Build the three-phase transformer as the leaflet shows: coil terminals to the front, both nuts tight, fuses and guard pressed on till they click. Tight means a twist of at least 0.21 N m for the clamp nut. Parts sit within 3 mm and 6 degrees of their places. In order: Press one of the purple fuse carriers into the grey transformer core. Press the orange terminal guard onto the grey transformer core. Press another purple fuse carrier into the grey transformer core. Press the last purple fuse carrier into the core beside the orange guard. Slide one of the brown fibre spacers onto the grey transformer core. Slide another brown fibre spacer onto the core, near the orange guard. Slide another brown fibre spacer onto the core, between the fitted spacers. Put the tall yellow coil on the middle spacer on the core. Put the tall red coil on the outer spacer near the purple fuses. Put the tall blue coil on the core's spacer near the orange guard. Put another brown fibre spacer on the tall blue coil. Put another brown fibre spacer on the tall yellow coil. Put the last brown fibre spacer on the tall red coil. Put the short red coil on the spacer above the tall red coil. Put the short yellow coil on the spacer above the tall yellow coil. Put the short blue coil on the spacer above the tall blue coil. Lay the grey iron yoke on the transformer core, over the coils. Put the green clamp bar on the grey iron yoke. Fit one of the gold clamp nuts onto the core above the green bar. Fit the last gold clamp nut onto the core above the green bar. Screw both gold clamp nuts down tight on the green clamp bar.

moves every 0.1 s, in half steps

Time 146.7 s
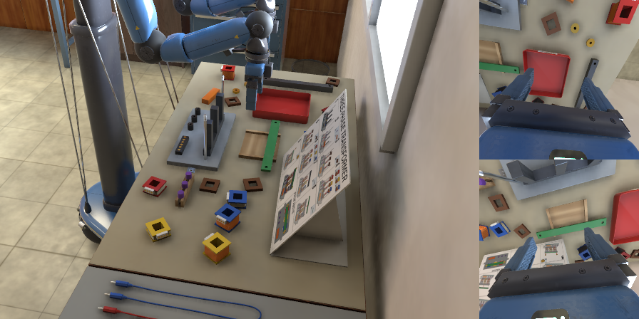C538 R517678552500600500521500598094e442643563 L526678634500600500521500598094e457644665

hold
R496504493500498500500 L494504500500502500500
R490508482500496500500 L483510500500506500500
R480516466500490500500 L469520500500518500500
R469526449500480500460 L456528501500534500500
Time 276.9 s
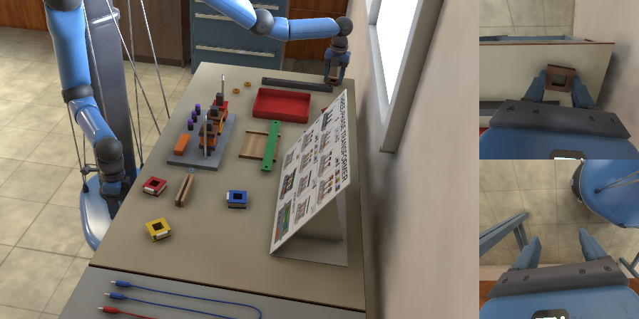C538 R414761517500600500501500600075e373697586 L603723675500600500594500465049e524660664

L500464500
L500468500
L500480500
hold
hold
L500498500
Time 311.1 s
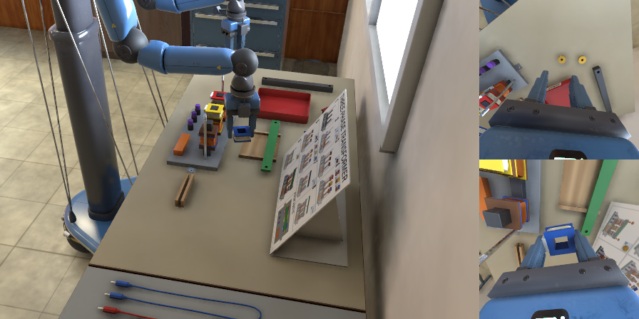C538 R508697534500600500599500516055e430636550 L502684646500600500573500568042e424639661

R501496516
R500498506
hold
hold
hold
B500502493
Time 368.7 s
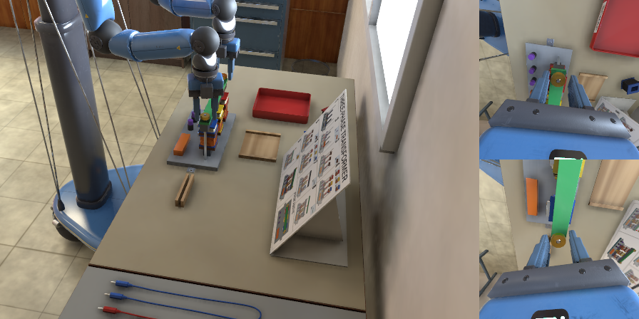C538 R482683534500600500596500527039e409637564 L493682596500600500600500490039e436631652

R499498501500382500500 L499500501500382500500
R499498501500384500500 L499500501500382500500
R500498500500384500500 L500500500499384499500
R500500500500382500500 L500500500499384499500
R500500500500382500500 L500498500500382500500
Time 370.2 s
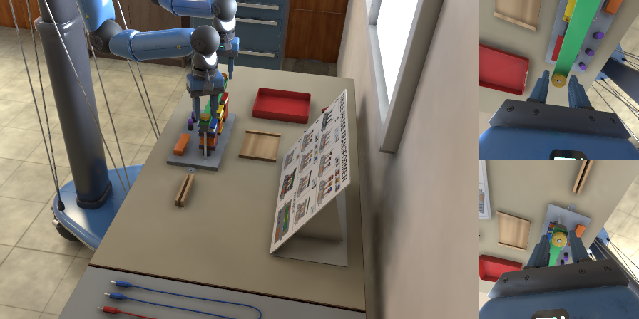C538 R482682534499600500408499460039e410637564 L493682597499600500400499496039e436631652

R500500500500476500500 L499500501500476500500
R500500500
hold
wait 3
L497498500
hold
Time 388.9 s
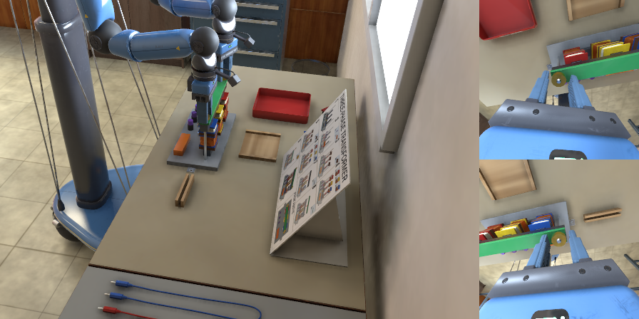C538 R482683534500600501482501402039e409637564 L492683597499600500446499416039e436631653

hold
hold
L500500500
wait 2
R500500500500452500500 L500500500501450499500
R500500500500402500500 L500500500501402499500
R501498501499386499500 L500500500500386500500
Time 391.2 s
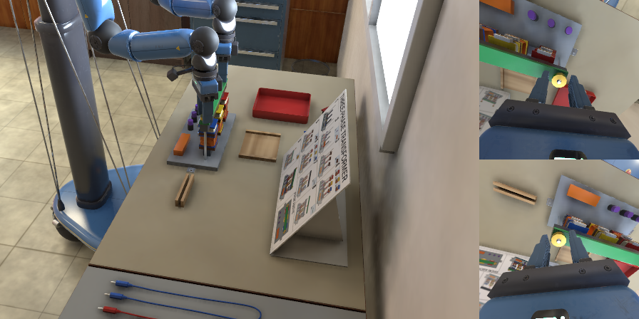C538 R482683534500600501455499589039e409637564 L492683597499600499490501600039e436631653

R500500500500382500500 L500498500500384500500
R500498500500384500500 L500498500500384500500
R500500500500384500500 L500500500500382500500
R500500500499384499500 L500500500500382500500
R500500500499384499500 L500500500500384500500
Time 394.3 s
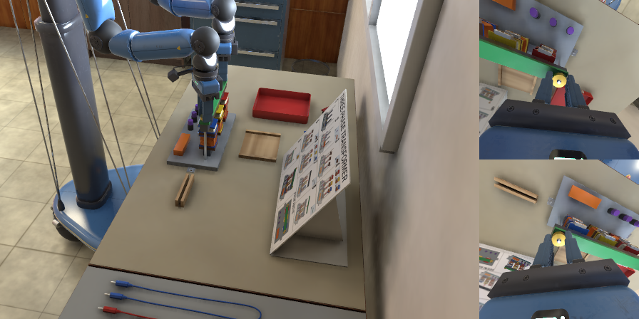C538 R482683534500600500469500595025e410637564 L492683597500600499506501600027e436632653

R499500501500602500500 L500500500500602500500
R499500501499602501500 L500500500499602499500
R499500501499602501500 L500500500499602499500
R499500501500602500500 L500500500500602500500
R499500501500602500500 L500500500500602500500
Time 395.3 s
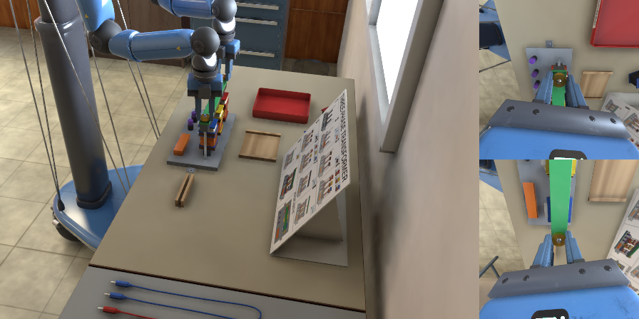C538 R482683533500600500600500494025e409637564 L493683597500600500591500458027e436632653

R500500503500604500500 L499500499499602499500
R500500503500604500500 L500500500500604500500
R500500503500604500500 L501500501500602500504
R500500500500604500504 L501500501500602500504
R497500500500606500504 L501500501499604499500
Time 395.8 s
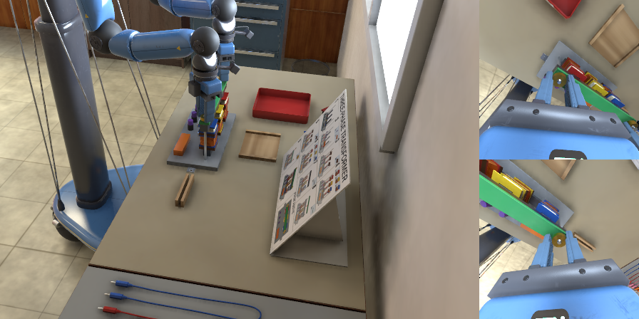C538 R482683534500600500552500415027e409637564 L493683597500600500518500402027e436631653

R497500500500598500500 L500500500499596499504
R499500501500560500504 L497500500500560500500
L497500500500522500500
R499500501500504500504 L500498500500504500504
hold
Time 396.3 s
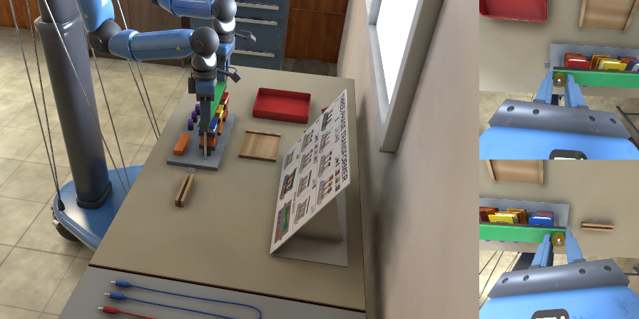C538 R482683534500600500509500400026e409637565 L493683597500600500471500404026e436632653

hold
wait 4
R499500501501530501500 L500500500499528499500
R499500501501554501500 L500500500499554499500
R499500501500540500500 L497500500500540500500
R499500501500516500500
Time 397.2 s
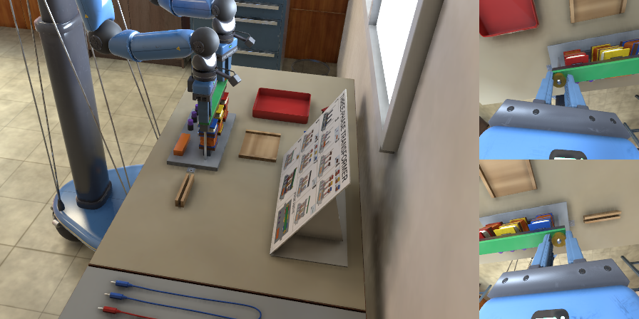C538 R482683534500600500483500401027e409637564 L493683597500600499449500414026e436632653

hold
L500500500500502500504
L500500500500502500515
L500500500500502500514
hold
hold
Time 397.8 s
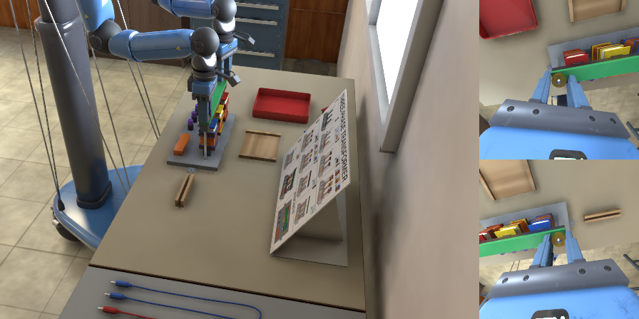C538 R482683534500600500482500402027e409637564 L493683597500600500448500415040e436632653

L499498501500494500500
L499498501500454500500
L500500500500414500500
L500500500499396501500
L500498500499392501500
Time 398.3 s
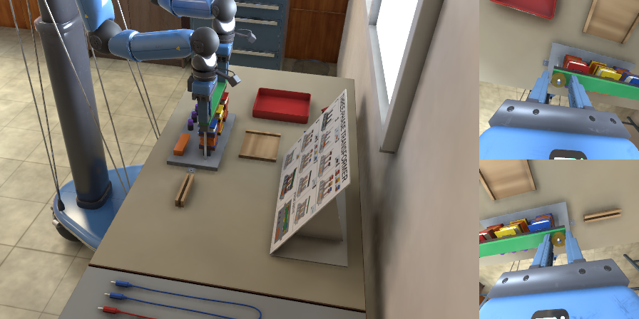C538 R482683534500600500482500402027e409637564 L493683596500600499499499400039e436632653

L499500501500392500500
L500500500500400500500
L500500500500436500500
hold
hold
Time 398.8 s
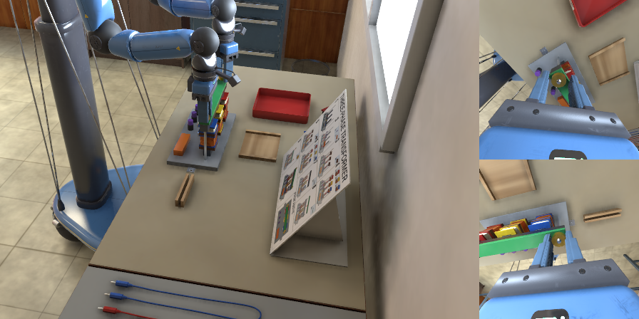C538 R482683534500600500482500402027e409637564 L493683597500600499564499423039e436632653

hold
L499498501500500500494
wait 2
L500500500
L500500500500500500494
hold
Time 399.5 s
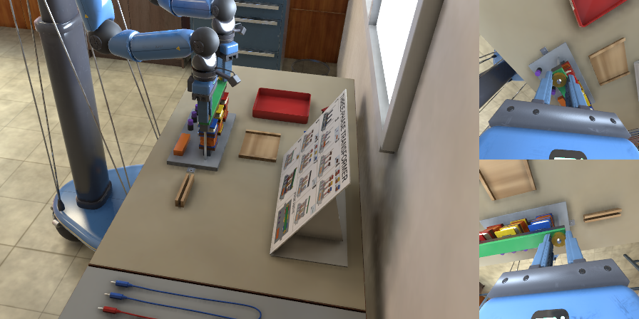C538 R482683534500600500482500402027e409637564 L492683597500600499564499423028e435632653

L500498500500500500494
hold
L500498500500500500494
hold
L500498500500520500500
L500498500500554500500
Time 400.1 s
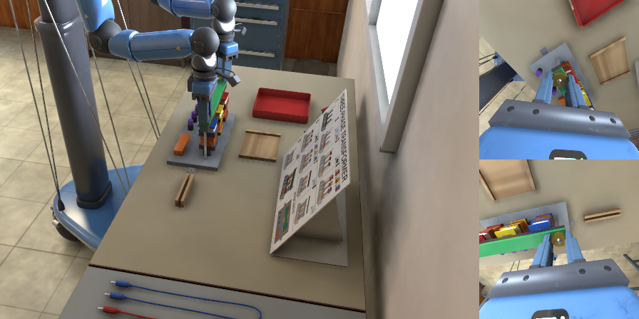C538 R482683534500600500482500402027e409637564 L492683597500600500559500419027e436632653

L500500500500576500500
L500500500499584499500
L500500500499584499500
L500500500499584499500
L500500500500566500500
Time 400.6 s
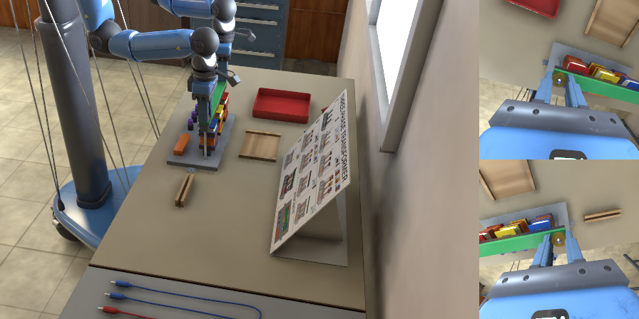C538 R482683534500600500482500402027e409637564 L492683597500600499487499401028e436632653

L500500500500532500500
hold
hold
L500498500500530500500
L500498500499554499500
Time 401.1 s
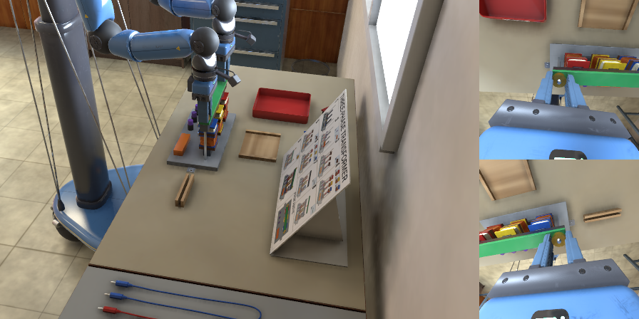C538 R482683534500600500482500402027e409637564 L493683597500600500465500406027e436632653

L500500500499538499500
L500500500500512500504
L499500501500504500500
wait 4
R501498501500500500523 L499500501500502500525
hold
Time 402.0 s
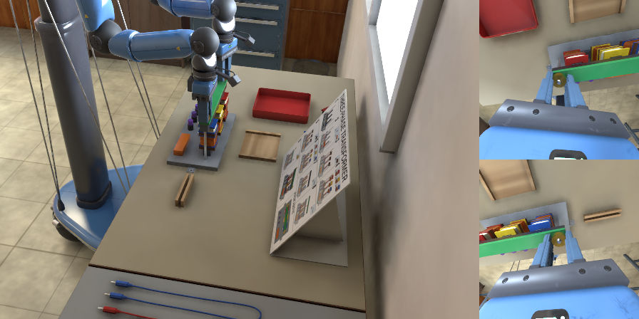C538 R482683534500600500481500402027e409637564 L493683597501600499450499414025e435632653

hold
hold
hold
hold
R499500499
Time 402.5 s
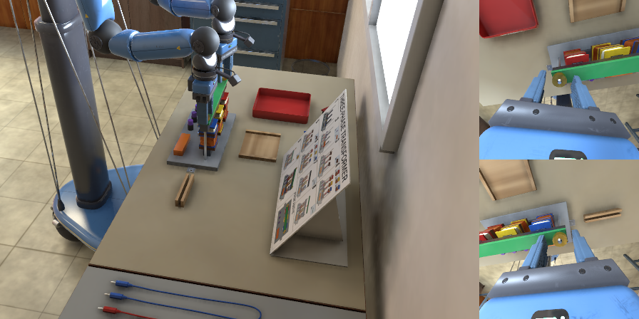C538 R482683534500600500482500402050e409637564 L492683597501600499449499414050e435632653

hold
R500492500 L500492497
R500478500 L500478500
R496470499 L499466504
R489468494 L499462510500498500500
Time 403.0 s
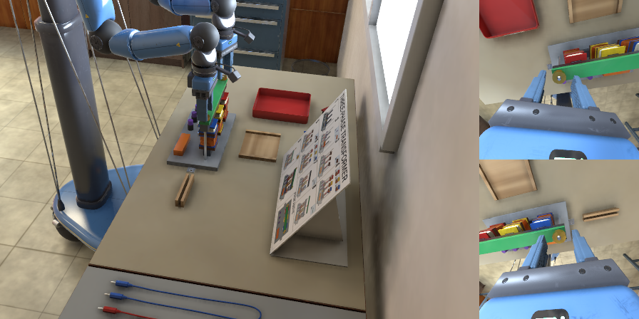C538 R482679534500600500482500402050e410637564 L492679597501600499449499414050e435632653

R473474484 L496458521497494497500
R452484471 L490452538493490490500
R429490463500500500540 L480452551489484486540
R413492460500500500540 L471452559485480484540
R408494464500498500540 L469456562485480484540
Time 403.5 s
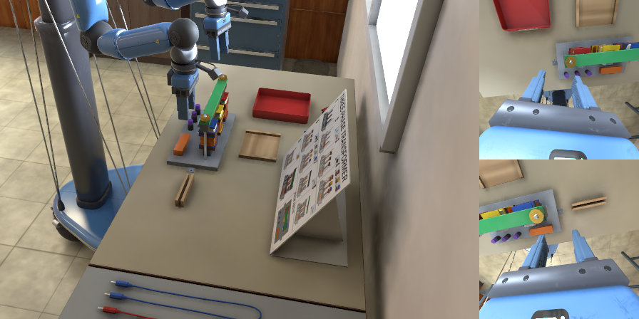C538 R467675525500600501481501402050e401638566 L489666607511599491459496409060e427636663

R418496471500498500540 L467464558485482487534
R436498478499500501536 L473474547489486491500
R455500486 L481482535494492494500
R473502490 L490490521
hold
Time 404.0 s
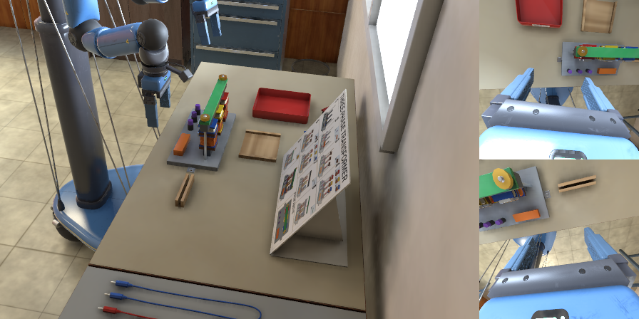C538 R451675520500600500482500402094e394639571 L482659619520597484469491406094e415639674

hold
R500500500
hold
hold
hold
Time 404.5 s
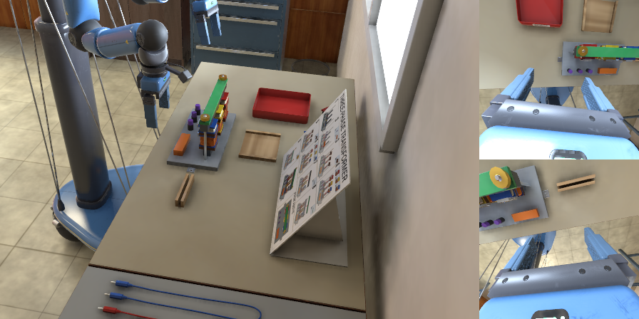C538 R451675520500600500482500402094e394639571 L482660619520597484468491406094e415639674

hold
hold
hold
hold
hold
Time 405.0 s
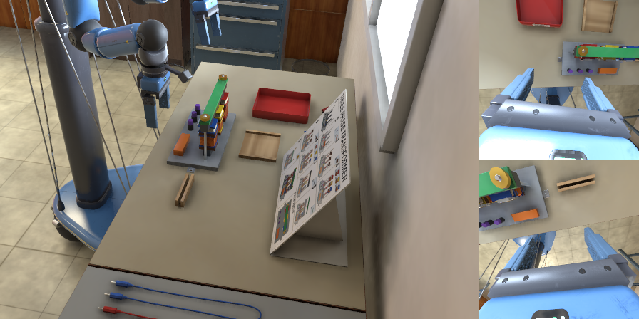C538 R451675520500600500482500402094e394639571 L482660619520597484468491406094e415639674

hold
hold
hold
hold
hold
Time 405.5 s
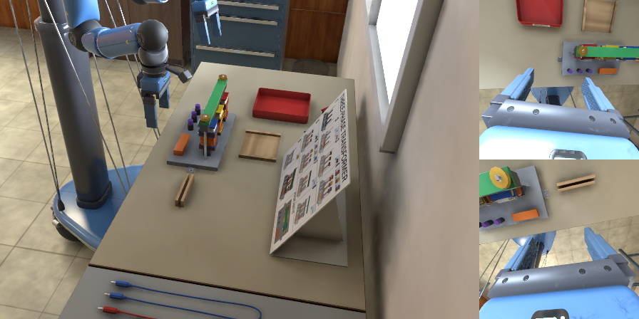C538 R451675520500600500482500402094e394639571 L482660619520597484468491406094e415639674

done
